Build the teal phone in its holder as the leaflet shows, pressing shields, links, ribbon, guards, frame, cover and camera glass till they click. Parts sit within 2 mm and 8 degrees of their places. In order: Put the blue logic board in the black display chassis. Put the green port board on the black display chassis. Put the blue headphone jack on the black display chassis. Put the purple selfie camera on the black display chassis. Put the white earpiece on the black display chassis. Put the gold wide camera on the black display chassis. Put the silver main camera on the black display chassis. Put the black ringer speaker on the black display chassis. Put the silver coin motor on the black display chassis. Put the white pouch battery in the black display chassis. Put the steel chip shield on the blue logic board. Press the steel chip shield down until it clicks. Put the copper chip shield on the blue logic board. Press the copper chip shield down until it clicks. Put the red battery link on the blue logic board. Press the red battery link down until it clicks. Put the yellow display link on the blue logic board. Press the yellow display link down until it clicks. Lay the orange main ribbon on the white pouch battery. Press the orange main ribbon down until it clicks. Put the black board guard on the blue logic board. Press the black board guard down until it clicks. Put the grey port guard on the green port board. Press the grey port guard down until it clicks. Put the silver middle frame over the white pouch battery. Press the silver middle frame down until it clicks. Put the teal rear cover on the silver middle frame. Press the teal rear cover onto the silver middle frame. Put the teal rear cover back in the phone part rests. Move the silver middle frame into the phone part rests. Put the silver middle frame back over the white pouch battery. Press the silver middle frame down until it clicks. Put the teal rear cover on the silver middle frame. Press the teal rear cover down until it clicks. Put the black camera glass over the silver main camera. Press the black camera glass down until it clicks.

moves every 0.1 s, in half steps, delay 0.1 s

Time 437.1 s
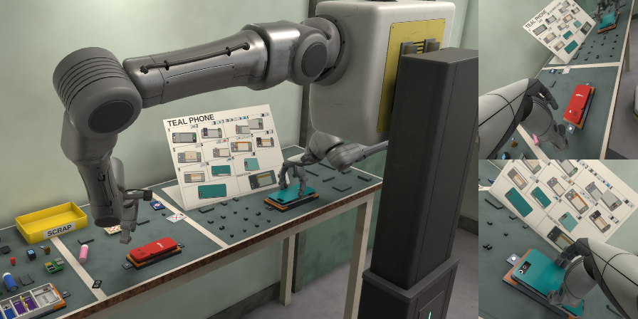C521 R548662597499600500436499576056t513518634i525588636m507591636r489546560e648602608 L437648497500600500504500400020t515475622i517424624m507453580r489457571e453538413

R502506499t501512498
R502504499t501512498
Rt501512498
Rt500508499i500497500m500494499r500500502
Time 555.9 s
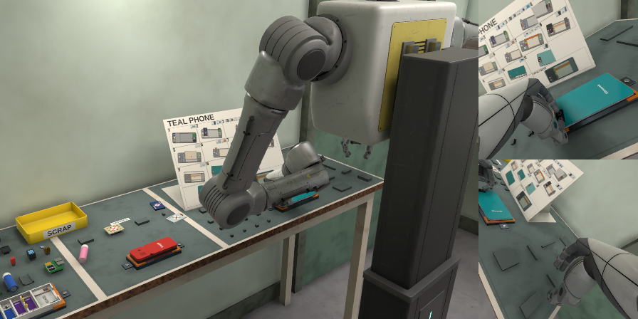C521 R613649650501600500410501543048t513519634i526583636m507582636r489544571e691540613 L537666583508599510569502427008t517467622i518432623m507453575r489456567e497619489

Lt499505500i499495500m500500502r500501503
Lt499507500i499492501m500501504r500501504
Lt499507500i499492501
Li499494501m500500502r500500502
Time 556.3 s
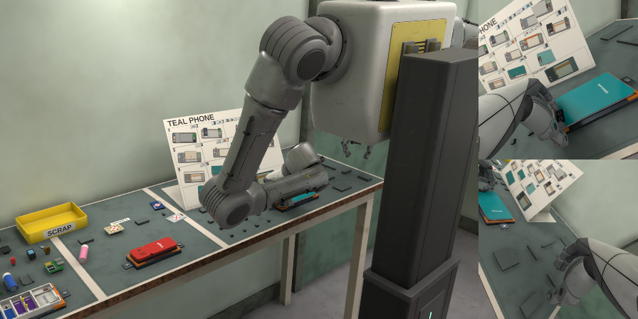C521 R612649650501600500410501543048t513519634i526583636m507582636r489544571e691540613 L537666583508599510569502427017t516473622i517425623m507454578r489457571e497619489

L501496498i500498500m500499502
L501492498i500501500
L501488498i500501500
L499486498
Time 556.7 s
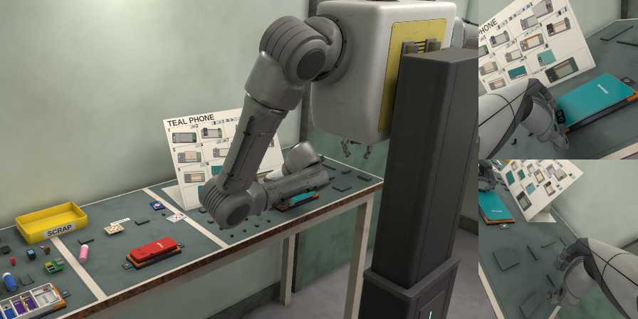C521 R612649650501600500410501543048t513519634i526583636m507582636r489544571e691540613 L537665583508599510569502427020t516474622i517424624m507453580r489457571e497619489

L501486496498500499500t500499500i500502500e494496508
L500488487487504498500i500501500
L502490479476508497500t500498500i500503499m500500498r500500498
L501490477474508496500t500499500i500501500m501500500r499500500
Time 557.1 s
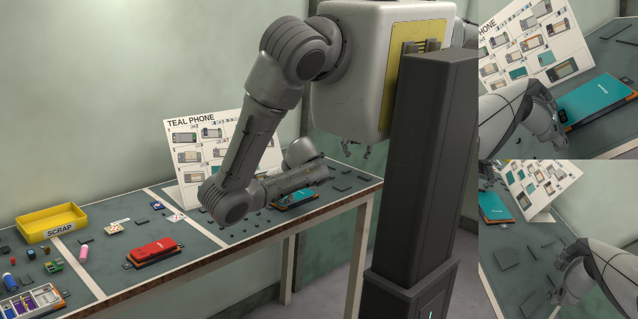C521 R612649650501600500410501543048t513519634i526583636m507582636r489544571e691540613 L538663580509600501567495426018t516473622i517425624m507453580r489457571e496618491

L502492479475506495500m500500501r500500501
L502492485482506497500t500498500i500502500m500500499r500500499
L501496489489504499500t500499500i500501500m499500500r501500500
hold
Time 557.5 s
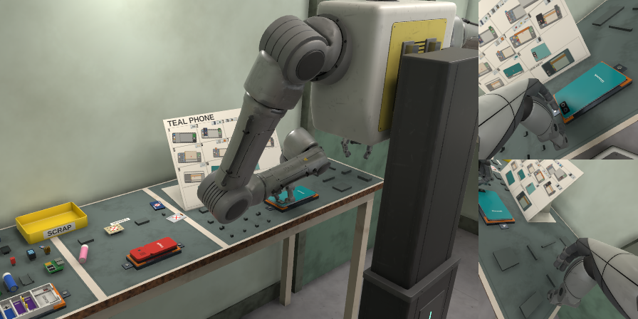C521 R612649650501600500410501543048t513519634i526583636m507582636r489544571e691540613 L538662577511599488563484424016t516472622i518427623m507453579r489457570e495618493

Lt500498500i500502500m500500499r500500499
Lt500499500i500501500m500500501r500500501
Lt500498500i500503500m500500499r500500499
L500498500i500501500m500500501r500500501
L507502508i500501500
L511506515i500499500
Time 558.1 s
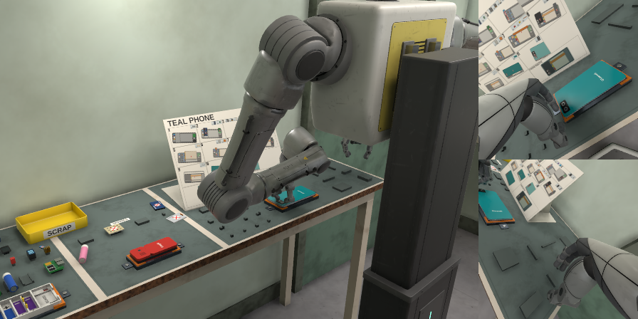C521 R612649650501600500410501543048t513519634i526583636m507582636r489544571e691540613 L538662577511599487564483425013t516470622i518429624m507453579r490457571e496618494

L508508512500498500500
L503506503
L499506498t500501500
L499506496
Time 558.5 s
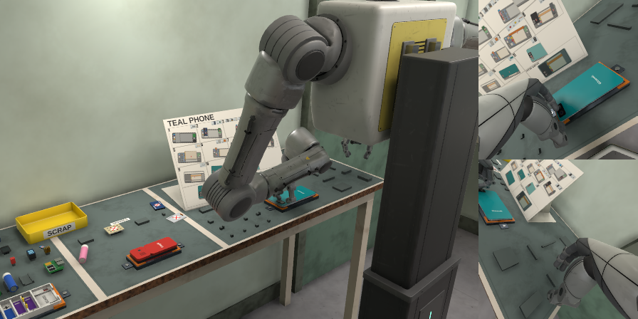C521 R613649651501600500410501543048t513519634i526583636m507582636r489544571e691540613 L539664579511599487564483425013t516470622i518428624m507453580r490457571e498618495

L499506496
L501506498e495498504
L501506498
L499510498
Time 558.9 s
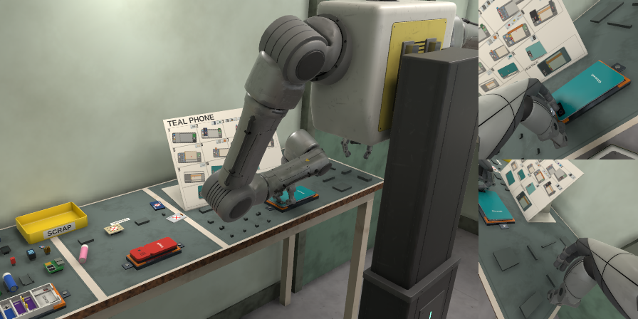C521 R612649650501600500410501543048t513519634i526583636m507582636r489544571e691540613 L539665579511599488564484425013t516471622i518429623m507453580r490457571e497618495

L501516496
L501522496
L503526495
L504530493i499496505
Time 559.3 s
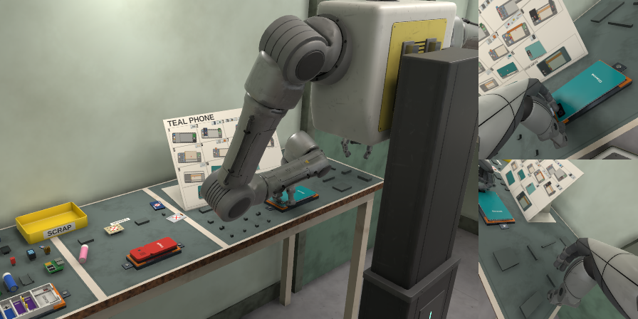C521 R612649650501600500410501543048t513519634i526583636m507582636r489544571e691540613 L539667580511599489564485425012t516471622i519432619m507453580r490457571e497618495

L506528492i498494506
Li498493507
Li498492507
Li498491508
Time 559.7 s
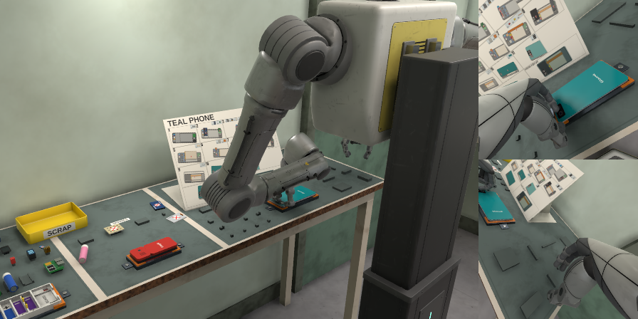C521 R612649650501600500410501543048t513519634i526583636m507582636r489544571e691540613 L538667580510599490565486425011t516471622i519433619m507453580r490457571e497618495

Li497490508
Li497489509
Li497488509
Li497487509
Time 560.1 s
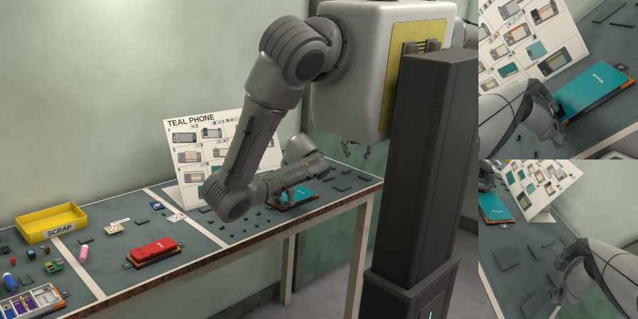C521 R612649650501600500410501543048t513519634i526583636m507582636r489544571e691540613 L539667580510599491565486425011t516471622i519433619m507453580r490457571e497618495

L506522492i497486509
L506514492
L506506492i497485509
L504500493
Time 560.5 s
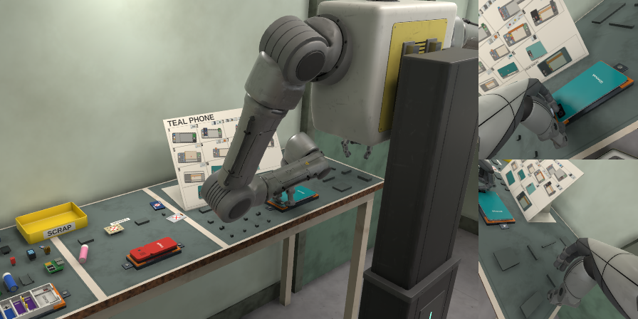C521 R613649650501600500410501543048t513519634i526583636m507582636r489544571e691540613 L539666580510599490565486425012t516471622i518432622m507453580r490457571e497618495

L502498493
L501496496i498487505
L499494496i498488504
L497490497i498488503
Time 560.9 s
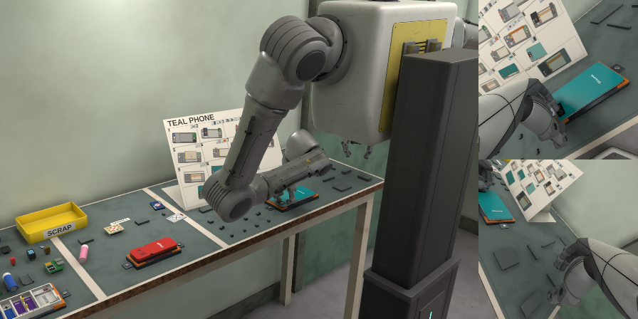C521 R613649650501600500410501543048t513519634i526583636m507582636r489544571e691540613 L540664579511599488564484425015t516471622i517426627m507453580r490457571e498618495

L495488491e490494501
L490490482500502500500
L490492480i501505498
Li501509497
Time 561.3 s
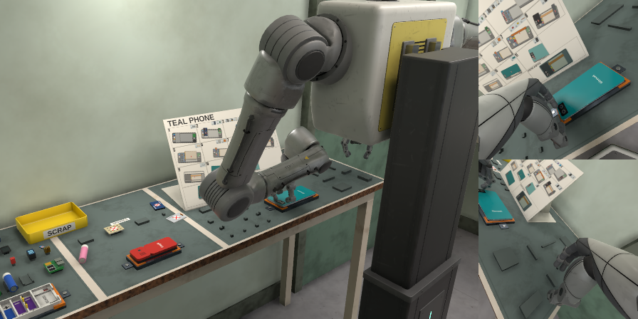C521 R612649651501600500410501543048t513519634i526583636m507582636r489544571e691540613 L538662578511599488564484425020t516471622i515416629m507453580r490457571e495617493

Li501509497
Li501507497
Li501503498
Li501502498
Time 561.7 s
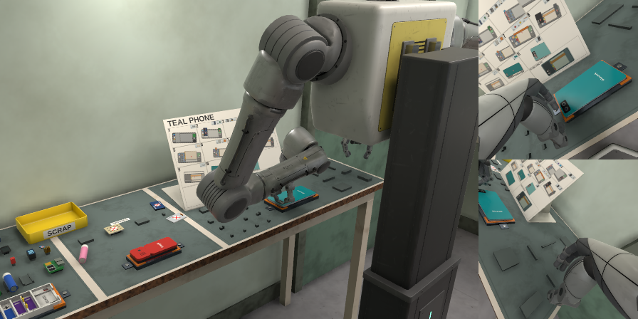C521 R613649650501600500410501543048t513519634i526583636m507582636r489544571e691540613 L538662577511599488564484424015t516471622i517426625m507453580r490457571e495617493

L500500500502498499500t500502500i500499499
L499502509513494502500t499505500i499496499
L500504519525490505500
L499506523529488506500
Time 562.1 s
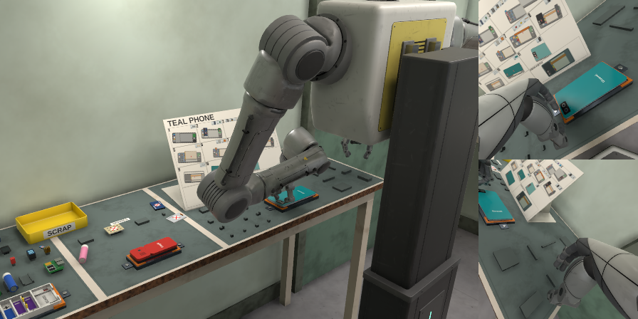C521 R612649650501600500410501543048t513519634i526583636m507582636r489544571e691540613 L538662579510599494566489425019t516474622i517424624m507453580r490457571e496618492

L501506523528488504500i500499500
L500508513518492503500
L499508502
L499510498502500499500
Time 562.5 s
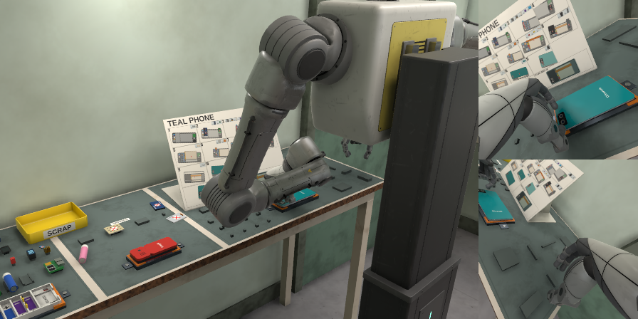C521 R613649650501600500410501543048t513519634i526583636m507582636r489544571e691540613 L538664584507599509571501429022t515476622i517423624m507453580r490457571e498619490

L499510498
L499508498
L499506496
L501504496
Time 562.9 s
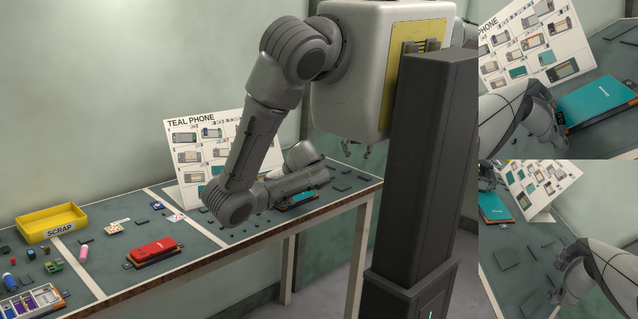C521 R612649650501600500410501543048t513519634i526583636m507582636r489544571e691540613 L537666584508599510571501429022t515476622i517423624m507453580r490457571e498619490

hold
hold
hold
Lt500496500i500504500
Lt501495500i501505500
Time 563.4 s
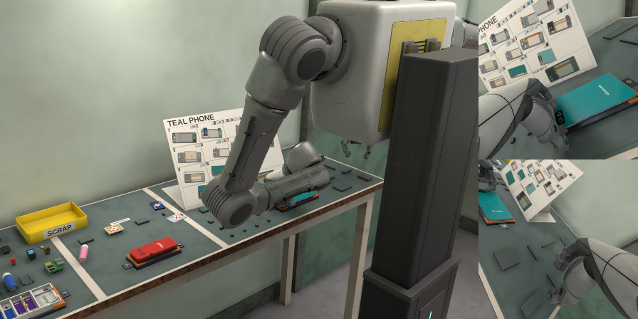C521 R612649650501600500410501543048t513519634i526583636m507582636r489544571e691540613 L538666583508599510571501429021t515475622i517423624m507453580r490457571e498619489

L499500498i501505500
Lt501495500i501505500
Li500505500
Lt501496500i500505500
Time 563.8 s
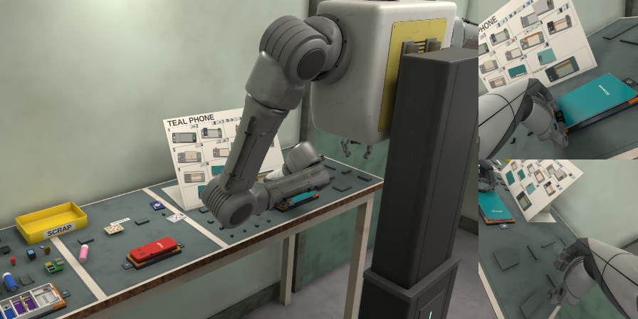C521 R612649650501600500410501543048t513519634i526583636m507582636r489544571e691540613 L537667584508599510571501429012t516470622i518430624m507453580r490457571e498619490

Lt500501500i500505500
Lt500498499i500502499
Lt500497499m500500498r500500498
Lt500496499i500502499m500500497r500500497
L501498498m500500497r500500497
L499496498m500500497r500499497
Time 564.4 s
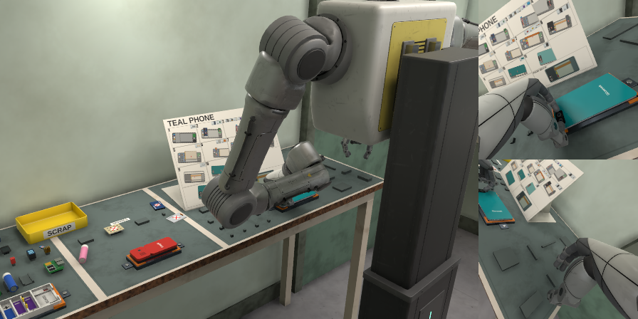C521 R612649650501600500410501543048t513519634i526583636m507582636r489544571e691540613 L537667584508599510571501429012t516470622i518430624m507453577r490456569e498619490

L499496498
L499494498
Le496498507
hold
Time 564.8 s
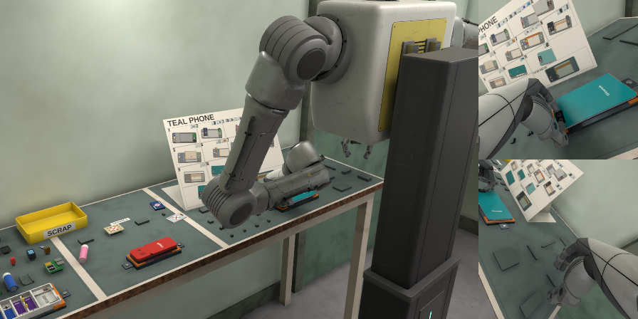C521 R612649651501600500410501543048t513519634i526583636m507582636r489544571e691540613 L537666584508599510571501429012t516469622i518430624m507453575r489456567e498619490

hold
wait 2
L499496498
hold
hold
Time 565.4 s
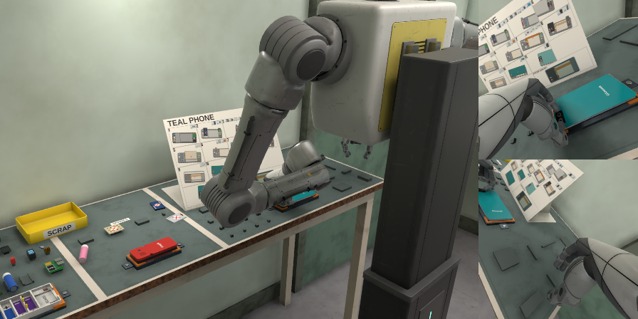C521 R613649650501600500410501543048t513519634i526583636m507582636r489544571e691540613 L537666584508599510571501429012t516469622i518430624m507453575r489456567e498619490

hold
L501496496
hold
L499496498
L499496498
hold
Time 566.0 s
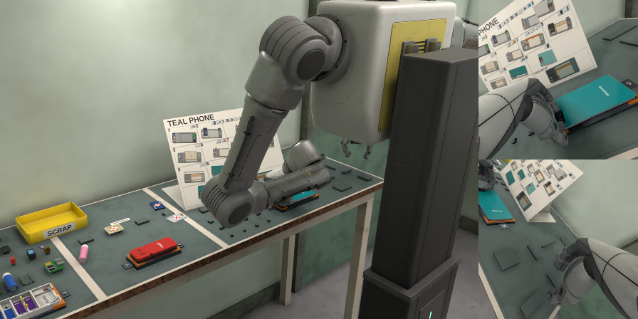C521 R612649650501600500410501543048t513519634i526583636m507582636r489544571e691540613 L537665584508599510571501429012t516469622i518430624m507453575r489456567e498619490

hold
hold
L499502498
L499504498
L501504498
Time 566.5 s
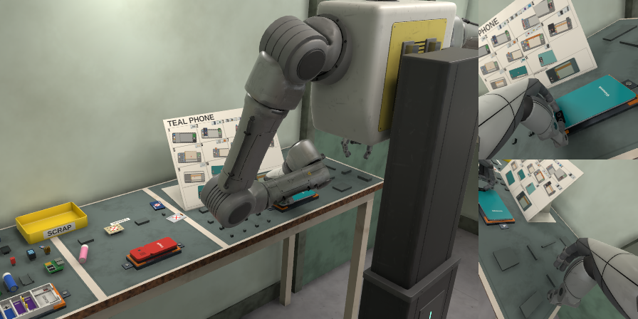C521 R612649650501600500410501543048t513519634i526583636m507582636r489544571e691540613 L537666584508599510571501429012t516469622i518430624m507453575r489456567e498619490

L501504498
Lt500497500i501504499
Lt500498500i501503499
Lt500499500i500501500
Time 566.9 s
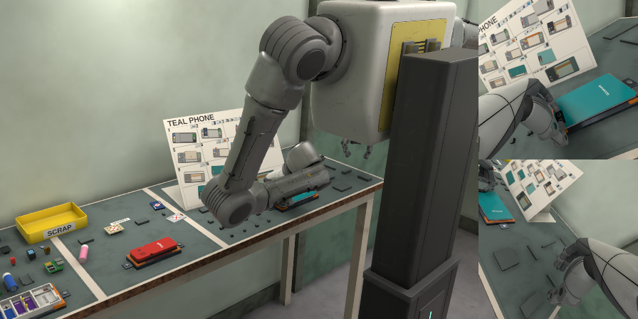C521 R612649650501600500410501543048t513519634i526583636m507582636r489544571e691540613 L538666584508599510571501429012t516469622i518430624m507453575r489456567e498619490

Lt500501500i500499500
hold
Lt500502500i500498500
L499500496t500502500
Lt499504500i499496500
Lt499506500i498492500m500500502r500500501
Lt499507500i498491500m500500503r500501503
Lt499506500m500500504r500501504
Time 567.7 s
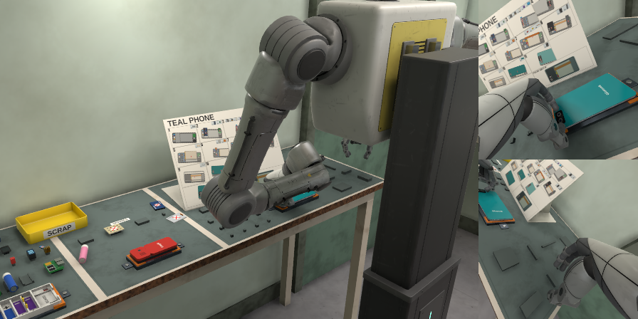C521 R613649650501600500410501543048t513519634i526583636m507582636r489544571e691540613 L538666584508599510571501429019t516474622i517424624m507453576r489456567e498619490

L499498498i499496500
L499492498t500500499m500500502
L499484498t501498500i500499499r500500501
L496472493i500502500
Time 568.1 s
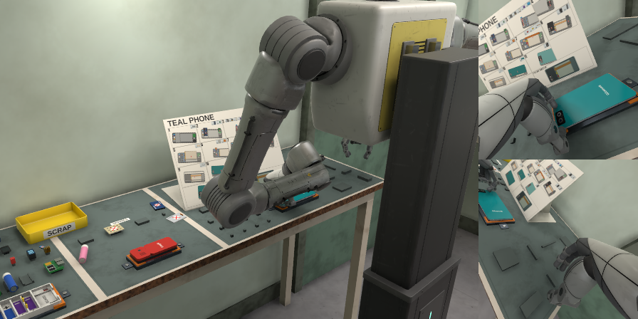C521 R612649650501600500410501543048t513519634i526583636m507582636r489544571e691540613 L537666584508599510571501429026t515478622i516419624m507453580r490457571e498619490

L490464488i500503500
L487466485e482494497
L485476486i500502500
L491488490
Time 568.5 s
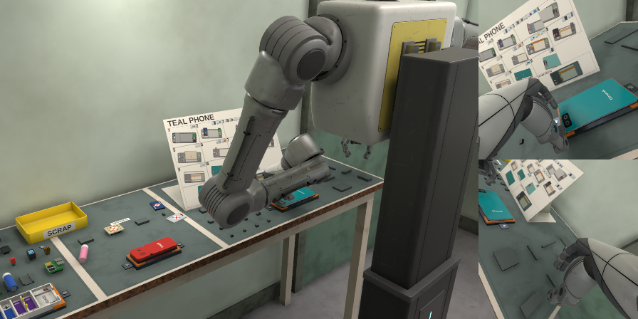C521 R613649650501600500410501543048t513519634i526583636m507582636r489544571e691540613 L536659582508599510571501429023t515476622i517422624m507453580r490457571e495618489

hold
hold
L498480494499500502500t500502500i500498500
L496462487499502502500t499505500i499495500
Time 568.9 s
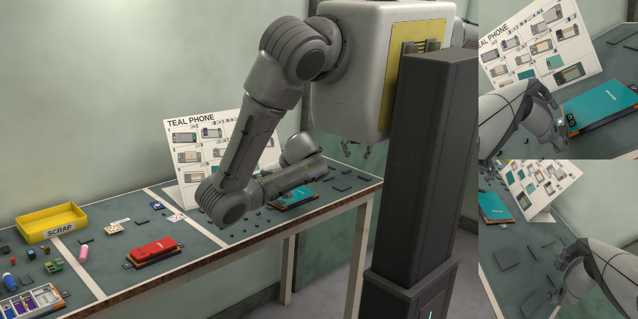C521 R613649651501600500410501543048t513519634i526583636m507582636r489544571e691540613 L535658581507599509571502429023t515477622i517422624m507453580r490457571e494618489

L486454462497510503500t498508504i499491504
L476456436495516506500t498510507i500490507e455486468
L472458421494518506500t497511510i500489510e445482456
L470460417494518506500t498509508i500490508e446478452
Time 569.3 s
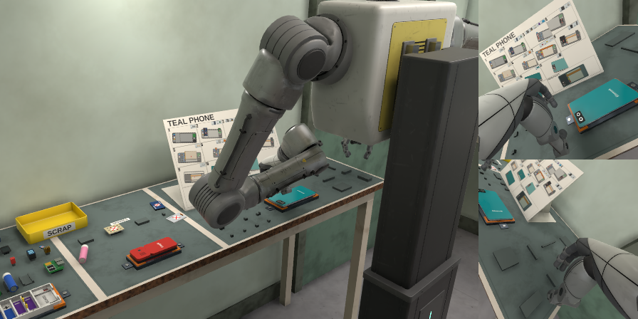C521 R613649651501600500410501543048t513519634i526583636m507582636r489544571e691540613 L531649572505600507565502424037t513486628i516412629m507453580r490457571e486616482

L470464417492520507500t498509504i500492504e446474447
L471464419492518507500e449472449
L478470434493514504500i500498500e458476458
L483480451495512504500
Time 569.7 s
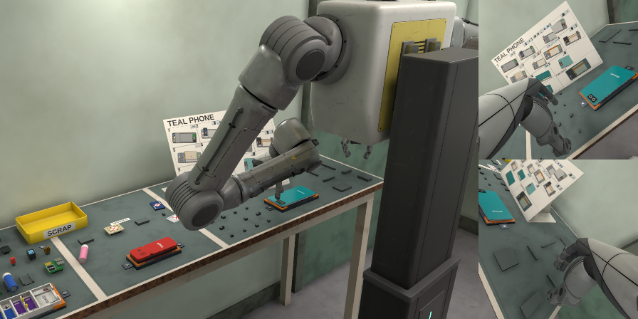C521 R612649650501600500410501543048t513519634i526583636m507582636r489544571e691540613 L525642556501600502555501416052t511496634i516402635m507453580r490457571e476611472

L488488468
R499498498 L494492481498504501500
L499496490
hold
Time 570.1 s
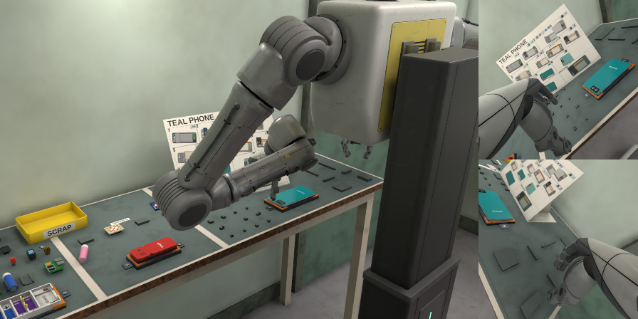C521 R612649650501600500410501543048t513519634i526583636m507582636r489544571e691540613 L523639550500600500551500414053t511497633i516401635m507453580r490457571e473609469

hold
hold
L499498496
hold
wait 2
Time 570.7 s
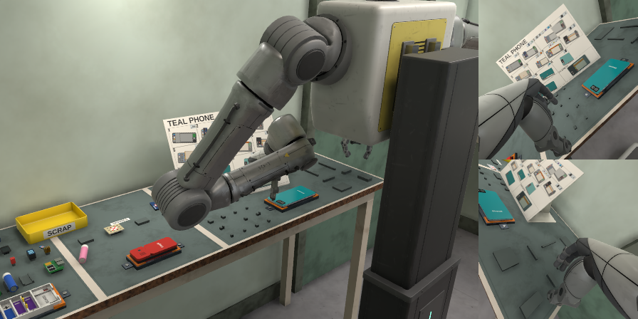C521 R612649650501600500410501543048t513519634i526583636m507582636r489544571e691540613 L523639550500600500551500414053t511497633i516401635m507453580r490457571e473609468

hold
hold
hold
hold
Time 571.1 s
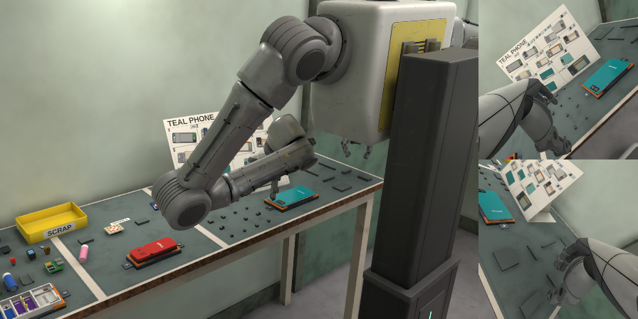C521 R612649650501600500410501543048t513519634i526583636m507582636r489544571e691540613 L523639550500600500551500414053t511497633i516401635m507453580r490457571e473609468

hold
hold
hold
hold
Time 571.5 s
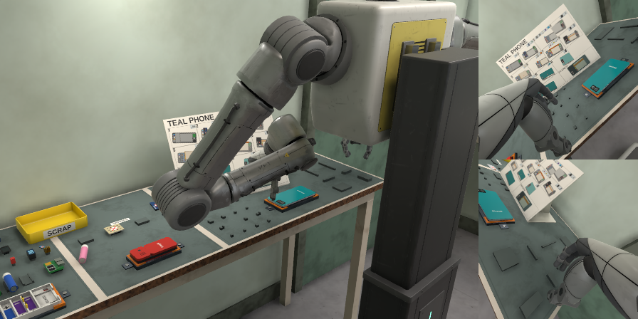C521 R612649650501600500410501543048t513519634i526583636m507582636r489544571e691540613 L523639550500600500551500414053t511497633i516401635m507453580r490457571e473609468

done
